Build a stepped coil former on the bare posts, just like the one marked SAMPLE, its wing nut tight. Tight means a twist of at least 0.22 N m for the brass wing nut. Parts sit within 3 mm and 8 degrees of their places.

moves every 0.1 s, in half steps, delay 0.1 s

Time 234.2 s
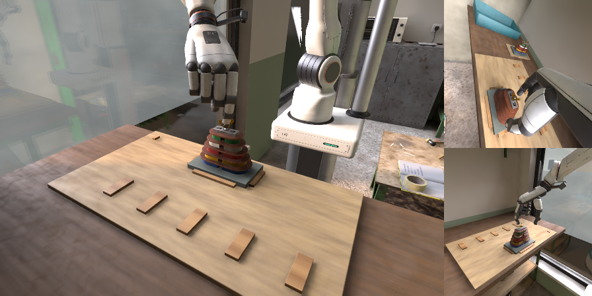C529 R500558399500600500528500404048t521518676i521614678m509562605r486557594l470556584e570461478

R502498499
hold
hold
hold
R488500507
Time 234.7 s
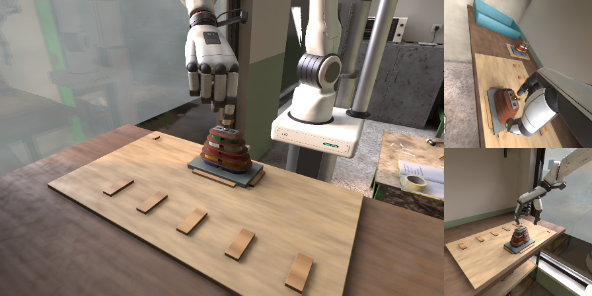C529 R500558399499600500528500404048t521518676i521614678m509562605r486557594l470556584e570461478

R476500516499500498500
R477500524
R488498529
R500498532i500497499
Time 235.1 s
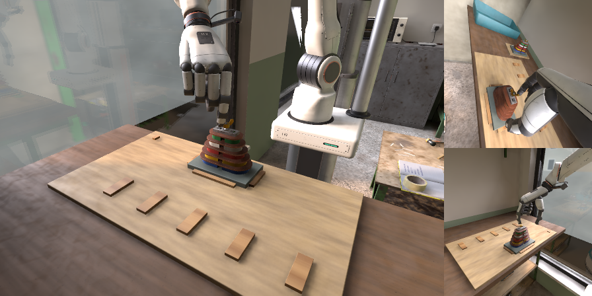C529 R496558402501600500528500404050t521518676i521617679m509562605r486557594l470556584e568462478

R511498532i500496499
R523500525i500494499
R530500516500498500500i501495500
R534498504i501495500
